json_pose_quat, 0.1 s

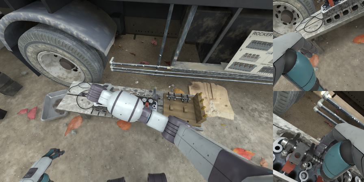R 699 159 507, 0 -1 -100, 96 -26 0, 15, tips 22 41 153, 34 77 154, 8 77 154. L 282 423 493, 0 0 -100, -100 0 0, 119, tips 21 13 152, 30 -130 154, 6 -130 154. Base. Head -6 55. Camera 258 -7 1188, 57 -6 -82, -10 -100 0
{"right": {"position": [0.699, 0.159, 0.507], "rotation": [0.004, 0.795, 0.607, -0.004], "gripper": 0.015, "thumb": [0.022, 0.041, 0.153], "index": [0.034, 0.077, 0.154], "middle": [0.008, 0.077, 0.154]}, "left": {"position": [0.282, 0.423, 0.493], "rotation": [0.000, 0.707, -0.707, -0.001], "gripper": 0.119, "thumb": [0.021, 0.013, 0.152], "index": [0.030, -0.130, 0.154], "middle": [0.006, -0.130, 0.154]}, "base": [0.000, 0.000, 0.000], "head": [-0.100, 0.965]}

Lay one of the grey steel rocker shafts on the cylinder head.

{"right": {"position": [0.699, 0.160, 0.511], "rotation": [0.003, 0.795, 0.607, -0.001], "gripper": 0.000, "thumb": [0.026, 0.076, 0.137], "index": [0.031, 0.059, 0.148], "middle": [0.007, 0.059, 0.145]}, "left": {"rotation": [0.000, 0.707, -0.707, 0.000]}}
